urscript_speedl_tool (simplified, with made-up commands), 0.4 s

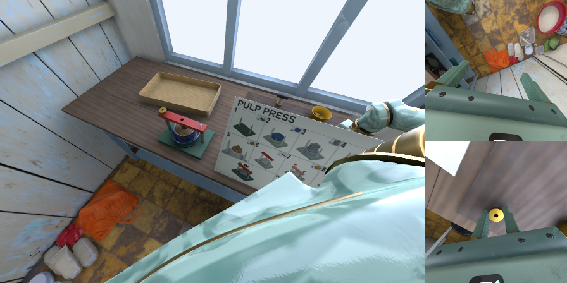R 515 526 293, 0 100 -1, -44 1 90, 29. L -599 225 -123, 0 100 0, -88 0 -47, 110. Base. Head -28 58. Camera 555, 0 85 53, 100 0 0

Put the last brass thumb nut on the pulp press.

right: speedl(in_tool([0.077, 0.080, -0.183, 0.01, 0.00, -0.43]), a=5)
right: rq_move(254)
left: speedl(in_tool([0.000, 0.000, 0.000, 0.00, 0.00, 0.00]), a=5)
left: rq_move(0)
set_base([0.000, 0.000, 0.000])
set_head([0.00, 0.00])
